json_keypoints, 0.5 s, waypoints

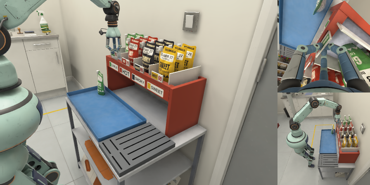R 573 215 313, 1 -5 -100, 100 0 1, 0, tips 0 -11 145, 4 4 145, -6 4 145. Base. Camera 57 -773 571, 52 73 -44, 82 -58 2
{"arm": {"points": [571.3, 220.8, 432.6, 563.0, 214.7, 312.6, 583.0, 214.8, 312.9], "thumb": [0.0, -10.8, 144.8], "index": [4.2, 4.3, 144.9], "middle": [-5.8, 4.1, 145.1]}, "base": [0.0, 0.0, 0.000]}

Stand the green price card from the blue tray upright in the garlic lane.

{"arm": {"points": [572.1, 212.6, 419.7, 557.4, 211.5, 299.6, 588.8, 211.7, 299.8], "thumb": [0.0, 5.5, 135.4], "index": [-16.1, -9.1, 128.4], "middle": [13.8, -8.8, 129.9]}, "base": [0.2, 0.1, 0.000]}
